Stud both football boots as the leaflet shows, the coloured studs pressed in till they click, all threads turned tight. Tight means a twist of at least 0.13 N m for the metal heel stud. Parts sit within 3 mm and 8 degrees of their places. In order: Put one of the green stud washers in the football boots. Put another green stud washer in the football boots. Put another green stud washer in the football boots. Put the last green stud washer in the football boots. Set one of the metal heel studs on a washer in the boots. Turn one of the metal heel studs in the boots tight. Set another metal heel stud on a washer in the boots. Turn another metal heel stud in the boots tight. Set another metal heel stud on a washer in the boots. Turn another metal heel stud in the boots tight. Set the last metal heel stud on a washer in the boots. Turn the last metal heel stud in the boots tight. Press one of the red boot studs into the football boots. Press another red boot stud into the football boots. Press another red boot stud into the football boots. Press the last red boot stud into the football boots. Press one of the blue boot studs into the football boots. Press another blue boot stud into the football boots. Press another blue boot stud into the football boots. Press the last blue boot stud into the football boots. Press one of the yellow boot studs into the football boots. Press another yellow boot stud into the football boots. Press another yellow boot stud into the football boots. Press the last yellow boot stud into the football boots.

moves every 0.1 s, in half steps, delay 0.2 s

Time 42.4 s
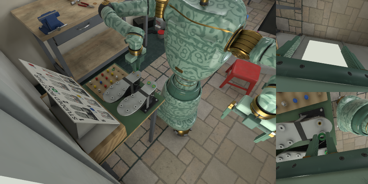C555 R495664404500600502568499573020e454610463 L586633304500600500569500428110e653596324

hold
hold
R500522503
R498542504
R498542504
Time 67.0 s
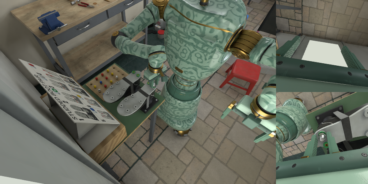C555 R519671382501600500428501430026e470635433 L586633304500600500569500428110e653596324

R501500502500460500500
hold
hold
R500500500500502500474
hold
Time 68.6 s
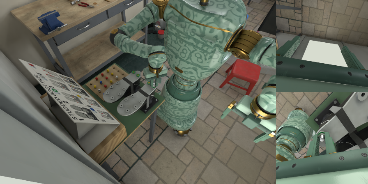C555 R519671382501600500402501478017e469630433 L586632304500600500569500428110e653596324

R501500502500610500500
R501500502500608500500
R501500502500608500500e497466500
R501500502500606500500
R503500500500608500500
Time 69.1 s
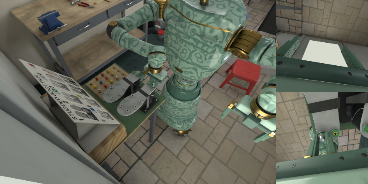C555 R518672382500600500429500571017e467619433 L586632304500600500569500428110e653596324

R503500500500608500500
R503500500499606498500
R503500500499608498500
R503500500500608500500
R503500500500608500500e506470495
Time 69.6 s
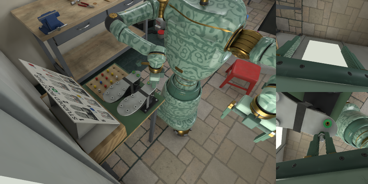C555 R518672382500600500522500598017e467609432 L586632304500600500569500428110e653596324

R502500499499608498500
R502500499499606498500
R502500499500606500500
R502500499500608500500
R502500499500608500500
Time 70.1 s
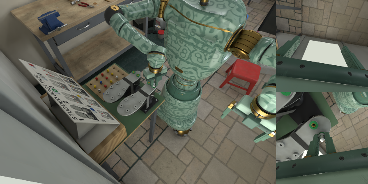C555 R518672382500600500594500534017e469599432 L586632304500600500569500428110e653596324

R502500499500608500500
R502500499500606500500
R500500500500584500500
R500500500500542500500
hold
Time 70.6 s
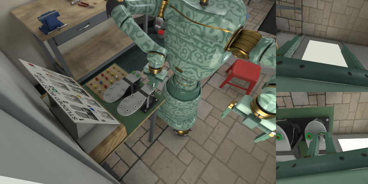C555 R518672382500600501579500439017e473588431 L586632304500600500569500428110e653596324

hold
R500498500500498500510
R500498500500498500509
R500500500500492500500
R500500500500456500500
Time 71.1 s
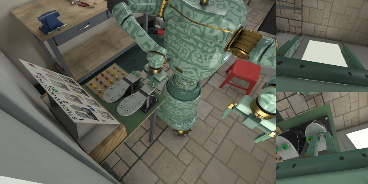C555 R518672382500600501566500425027e474586430 L586632304500600500569500428110e654596324

R500498500498416501500
R500498500498396501500
R501498502500392500500
R501498502500394500500
R500498500500394500500
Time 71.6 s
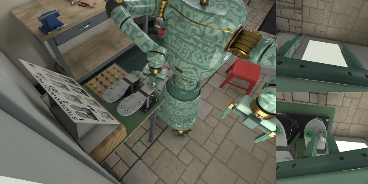C555 R518672382500600500595500469026e471591431 L586632304500600500569500428110e654596324

R500498500500392500500
R501498502500392500500
R501498502500392500500e493546500
R501498502498392501500
R500498500498394501500
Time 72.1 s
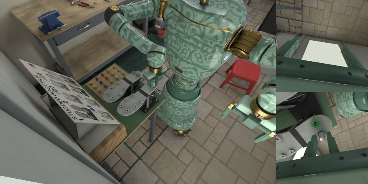C555 R519671382501600501577499563026e468601432 L586632304500600500569500428110e654596324

R500498500501394502500
R501500502501392502500
R501500502500392500500
R501500502500394500500
R500500500500394500500e502546503
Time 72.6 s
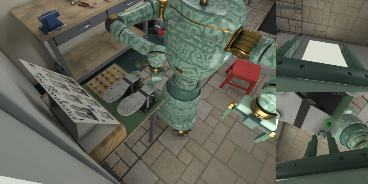C555 R519671382501600501487499599026e467612432 L586632304500600500569500428110e653596324

R500502500498392501500
R501502502498392501500
R501502502500392500500
R500502500500392500500
R500502500500392500500e510546500
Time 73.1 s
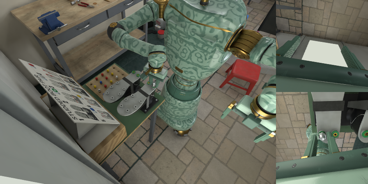C555 R519671382500600500409500542026e467623433 L586632304500600500569500428110e654596324

R501500502500392500500
R501502502500392500500
R501502502500394500500e516540501
R501502502500394500500
R500500500500400500500e509520498
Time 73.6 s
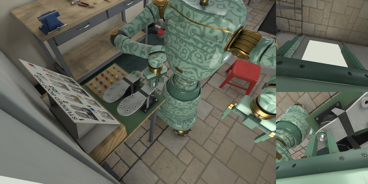C555 R519671382501600500416501446026e470634433 L586632304500600500569500428110e654596324

R500500500500436500500
hold
R501500502
R501500502500500500474
hold
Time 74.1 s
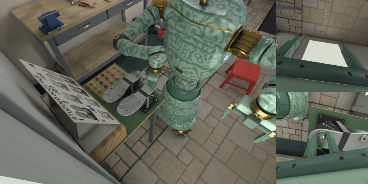C555 R519672382501600500469501405026e472639433 L586633304500600500569500428110e653596324

hold
hold
R500498500500508500500
R501498502500546500500
R501498502500586500500
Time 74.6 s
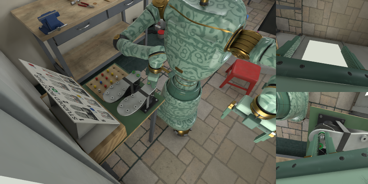C555 R519672382501600500469501405017e472639433 L586632304500600500569500428110e653596324

R501498502500604500500
R501498502501606502500e487462499
R501498502501608502500
R501498502500608500500
R501498502500608500500
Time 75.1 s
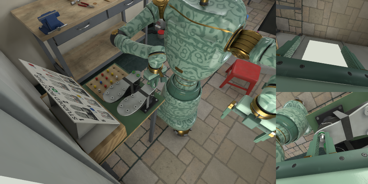C555 R519672382501600500414501449017e469632433 L586632304500600500569500428110e653596324

R501498502500608500500
R501498502500608500500e494464499
R501498502500606500500
R501498502500608500500
R503498500502608499500
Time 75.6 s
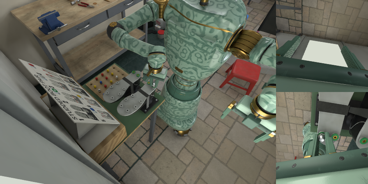C555 R518672382500600500411500546017e467621433 L586633304500600500569500428110e653596324

R503498500502608499500
R503498500500606500500e502466499
R503498500500608500500
R503498500500608500500
R503498500500608500500
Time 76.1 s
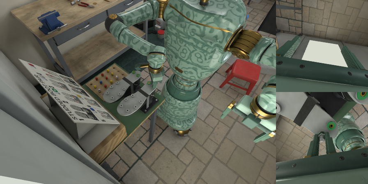C555 R518672382500600500491500600017e467610433 L586632304500600500569500428110e653596324

R503498500500608500500
R503498500500608500500
R502498499500608500500
R502498499500608500500
R502498499500610500500
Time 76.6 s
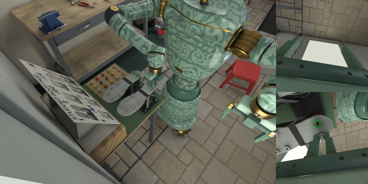C555 R518672382500600501580499561017e469599432 L586632304500600500569500428110e654596324

R502498499500608500500
R502498499500608500500e513466498
R502498499500608500500
R502498499498600501500
R500498500498562501500
